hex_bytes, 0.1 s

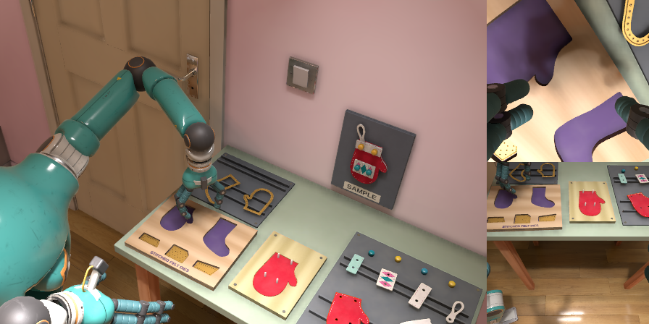R -161 766 557, 45 60 66, 85 -6 -52, 126, tips 0 -75 146, 12 74 147, -12 74 147. L -72 996 1006, 0 100 -1, 93 1 36, 70, tips 0 49 146, 12 -39 147, -12 -37 147. Base. Camera 1053, 3 64 77, 100 -4 0

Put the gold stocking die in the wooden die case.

8008008008008008000008008008008008008008008008008618477FE8077F98FB9678007DC80080081D800800800800800800800
